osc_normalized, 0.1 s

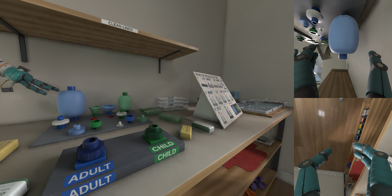R 431 -336 127, 0 0 -100, 55 84 0, 56, tips 0 -37 146, 12 36 147, -12 36 147. L 522 602 171, 58 -62 -53, 73 69 1, 126, tips 0 75 146, 12 -74 146, -12 -74 147. Base. Camera 181 24 183, 96 26 -11, 26 -97 0

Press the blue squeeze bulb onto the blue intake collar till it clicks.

[0.000, 0.000, 0.000, 0.000, 0.000, 0.000, 0.10, 0.000, 0.000, 0.000, 0.000, 0.000, 0.000, 0.000, 0.000, 0.000, 0.000, 0.000, 0.000, 0.000, 0.000, 0.000, -1.00, 0.000, 0.000, 0.000, 0.000, 0.000, 0.000, 0.000, 0.000, 0.000, 0.000, 0.000, 0.000]
